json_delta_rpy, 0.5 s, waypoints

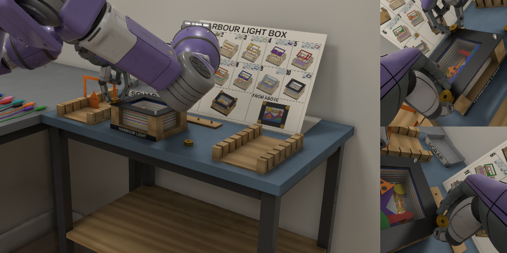R 595 -74 90, 0 -1 -100, 73 69 -1, 20, tips 15 29 124, 23 65 125, 6 64 125, -10 40 60. L 481 73 92, 1 0 -100, -90 43 -1, 21, tips 14 -28 124, 23 -64 125, 6 -64 124, -10 -40 60. Base. Camera -519 -898 503, 77 55 -34, 59 -81 2

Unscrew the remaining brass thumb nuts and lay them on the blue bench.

{"right": {"position": {"x": 0.7, "y": 0.4, "z": 1.3}, "rotation": {"roll": 0.1, "pitch": -0.2, "yaw": -66.6}, "grip": 0.24, "thumb": {"thumb_x": 0.2, "thumb_y": 0.5, "thumb_z": -0.1}, "index": {"index_x": 0.0, "index_y": 0.4, "index_z": 0.0}, "middle": {"middle_x": 0.1, "middle_y": 3.3, "middle_z": 0.4}, "ring": {"ring_x": 0.0, "ring_y": 0.0, "ring_z": 4.5}}, "left": {"position": {"x": 0.1, "y": 1.5, "z": -0.7}, "rotation": {"roll": 0.5, "pitch": 0.2, "yaw": -66.0}, "grip": 0.23, "thumb": {"thumb_x": 1.4, "thumb_y": -2.2, "thumb_z": -0.4}, "index": {"index_x": 0.0, "index_y": -0.3, "index_z": -0.1}, "middle": {"middle_x": 0.0, "middle_y": -1.5, "middle_z": 0.9}, "ring": {"ring_x": 0.0, "ring_y": 0.0, "ring_z": 5.5}}}
